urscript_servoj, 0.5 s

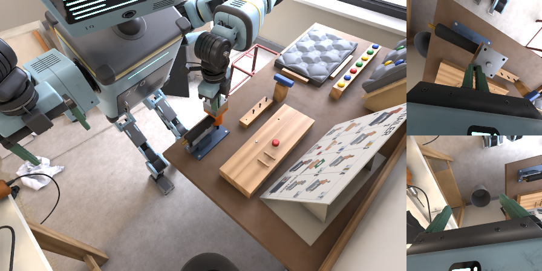R joints 38 132 24 112 -39 97 -147, 341 -344 363, 0 0 -100, 0 100 0, 110. L joints 148 24 -98 111 114 -85 99, 418 57 189, 0 0 -100, -25 97 0, 7. Torso joints 346. Base. Camera 787 -312 768, -45 37 -82, 71 69 -8
servoj([0.6604, 2.3021, 0.4218, 1.9634, -0.6861, 1.6909, -2.5683]) # right
rq_move(0) # right
servoj([2.5766, 0.4198, -1.7081, 1.9394, 1.9836, -1.4750, 1.7193]) # left
rq_move(239) # left
set_torso([0.346])
set_base([0.000, 0.000, 0.0000])

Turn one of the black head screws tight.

servoj([0.6610, 2.3036, 0.4229, 1.9642, -0.6847, 1.6909, -2.5670]) # right
servoj([2.4689, 0.4279, -1.5853, 1.9390, 1.9213, -1.5793, 0.6862]) # left
rq_move(255) # left
set_base([0.000, 0.000, 0.0001])
